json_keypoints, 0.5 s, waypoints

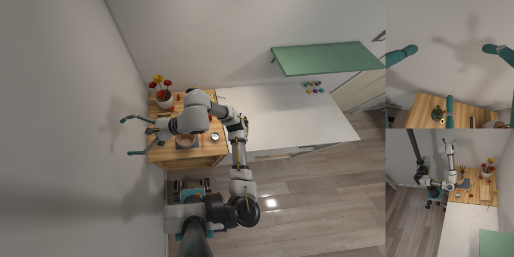R 372 219 1247, 9 86 -50, 99 -12 -2, 132, tips 0 -71 200, 63 36 200, -63 36 200. Base. Camera 160 -9 1744, 42 -3 -91, -8 -100 0
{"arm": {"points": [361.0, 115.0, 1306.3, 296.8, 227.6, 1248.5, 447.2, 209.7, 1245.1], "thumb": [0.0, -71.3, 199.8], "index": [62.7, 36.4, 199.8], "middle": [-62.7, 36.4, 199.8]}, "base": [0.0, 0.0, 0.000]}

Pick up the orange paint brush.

{"arm": {"points": [360.3, 116.0, 1306.7, 316.9, 226.0, 1248.3, 425.8, 213.1, 1246.0], "thumb": [0.0, -49.0, 199.8], "index": [43.7, 25.7, 199.8], "middle": [-43.7, 25.6, 199.8]}}
